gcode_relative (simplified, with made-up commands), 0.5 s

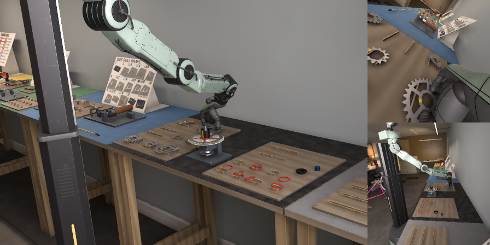R 541 494 5, 0 0 -100, -28 96 0, 30, tips 22 22 130, 22 91 131, 8 52 90, -14 48 79. Base. Camera -66 -1510 691, 22 93 -29, 96 -26 -8

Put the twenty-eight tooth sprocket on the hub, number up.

G91 G1 X-0.1 Y0.0 Z-0.6 A0.0 B0.0 C0.0 S23.0
M100 (thumb) -0.2 5.2 -1.4
M100 (index) 0.0 -5.1 -1.0
